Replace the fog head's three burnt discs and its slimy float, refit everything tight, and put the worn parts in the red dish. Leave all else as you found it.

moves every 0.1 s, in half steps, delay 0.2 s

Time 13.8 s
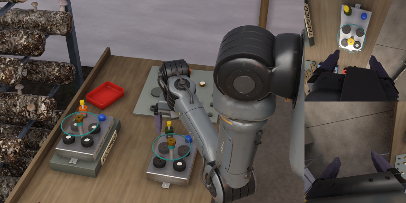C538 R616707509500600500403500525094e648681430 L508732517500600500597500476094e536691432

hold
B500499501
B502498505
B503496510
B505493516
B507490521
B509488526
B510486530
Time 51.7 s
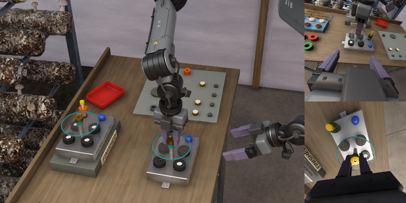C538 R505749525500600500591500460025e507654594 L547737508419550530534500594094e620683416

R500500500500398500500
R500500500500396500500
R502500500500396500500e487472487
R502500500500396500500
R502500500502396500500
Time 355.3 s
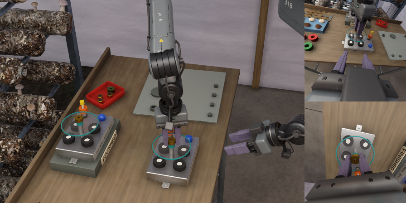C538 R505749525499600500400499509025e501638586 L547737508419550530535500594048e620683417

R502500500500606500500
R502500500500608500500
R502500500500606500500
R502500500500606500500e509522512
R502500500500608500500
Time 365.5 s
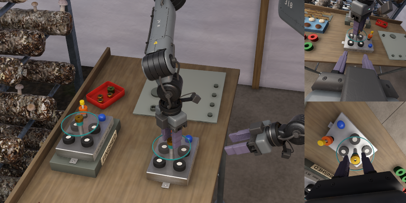C538 R505749525500600500577500436037e505651592 L547737508419550530535500594048e620683417

R500500500500396500500
R500500500500396500500
R502500500500396500500
R500498500500396500500e491470484
R500500500500396500500
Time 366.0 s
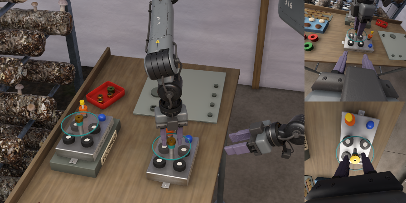C538 R505749525500600500596500529037e503645589 L547737508419550530535500594048e620683417

R498500500500396500500
R500500500500396500500e493472480
R500498500500396500500
R500500500500396500500
R500500500500396500500
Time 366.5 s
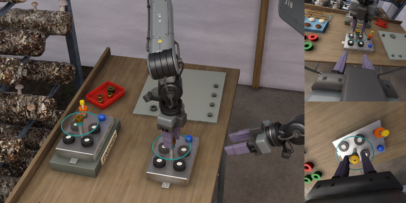C538 R505749525500600500528500596037e501636585 L547737508419550530535500594048e620683417

R500500500500396500500
R500500500500396500500e497482490
R500500500500396500500e500498496
R500500500500394500500e500498500
R500500500500394500500e500500502
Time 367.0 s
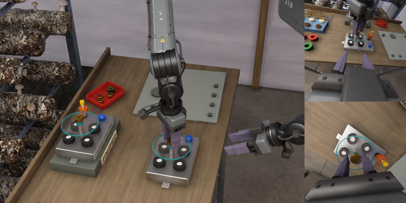C538 R505749525500600500435500576037e500632582 L547737508419550530535500594048e620683417

R500500500500396500500e500500498
R500500500500396500500e500502500
R500498500500396500500e500502504
R500500500500404500500e500500500
R500500500500440500500
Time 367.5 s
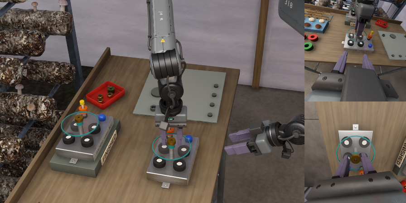C538 R505749525500600500401500487037e500632582 L547737508419550530535500594048e620683417

R500500500500478500500
hold
R500500500500500500462
hold
hold
hold
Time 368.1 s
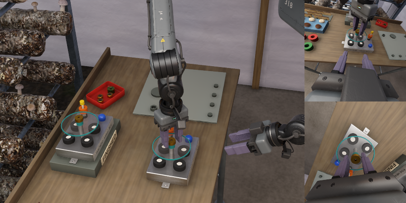C538 R505749525500600500412500452037e500631581 L547737508419550530535500594048e620683417

hold
hold
hold
hold
R502500500500544498500
R502500500500588498500
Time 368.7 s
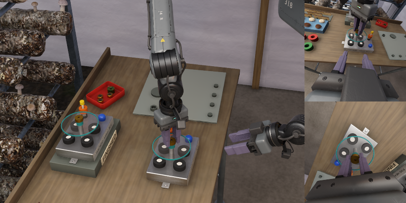C538 R505749525499600500412499452025e500631581 L547737508419550530535500594048e620683417

R502500500500604500500
R502500500500604500500
R502500500500604500500
R502500500500606500500
R502500500500606500500
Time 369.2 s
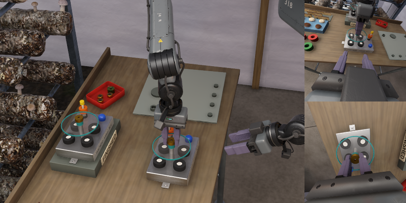C538 R505749525499600500409499541025e501639586 L547737508419550530535500594048e620683417

R502500500498604500500e507522514
R502500500498604500500
R502500500500604500500
R502500500500604498500
R502500500500606498500
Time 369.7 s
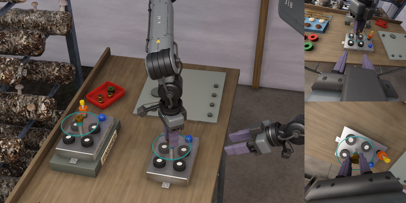C538 R505749525499600500484499599025e503646590 L547737508419550530535500594048e620683417

R502500500500604500500
R502500500500604500500
R502500500500604500500e508520508
R502500500498604500500e502506504
R502500500498604500500e500500502
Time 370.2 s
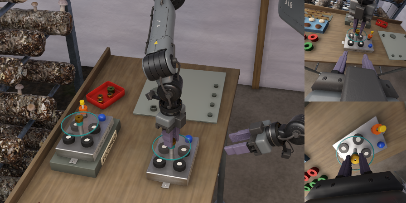C538 R505749525500600501574500568025e506653592 L547737508419550530535500594048e620683417

R502500500500604500500e498496500
R502500500500604500500e500500502
R502500500500604500500e502504504
R502500500500604500500e500498502
R502500500500604500500
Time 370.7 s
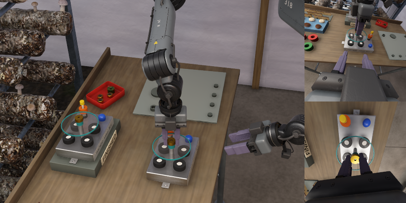C538 R505749525500600500597500476025e506653593 L547737508419550530535500594048e620683417

R502500500500604500500e498496502
R502500500498604500500
R502500500500604500500
R500498500500598498513e508516506
R500498500500560498500
